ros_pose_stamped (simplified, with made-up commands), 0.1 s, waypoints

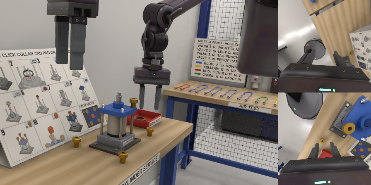R 435 -179 110, 0 0 -100, 81 58 0, 38. L 378 276 292, 0 0 -100, 88 -48 0, 62. Base. Camera 27 678 358, 45 -87 -21, -88 -48 8
right_pose: {position: {x: 0.4351, y: -0.1792, z: 0.1102}, orientation: {x: -0.456, y: -0.890, z: -0.001, w: 0.002}}
right_gripper: {position: 0.0379}
left_pose: {position: {x: 0.3780, y: 0.2763, z: 0.2921}, orientation: {x: 0.861, y: 0.509, z: 0.000, w: 0.000}}
left_gripper: {position: 0.0618}
base: {forward: 0.0000, left: 0.0000, turn_left: 0.000}

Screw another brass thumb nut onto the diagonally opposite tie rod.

right_pose: {position: {x: 0.4329, y: -0.1920, z: 0.0865}, orientation: {x: -0.282, y: -0.959, z: 0.000, w: 0.003}}
left_pose: {position: {x: 0.3785, y: 0.2762, z: 0.2918}, orientation: {x: 0.861, y: 0.509, z: -0.001, w: -0.001}}
base: {forward: 0.0001, left: 0.0001, turn_left: 0.000}
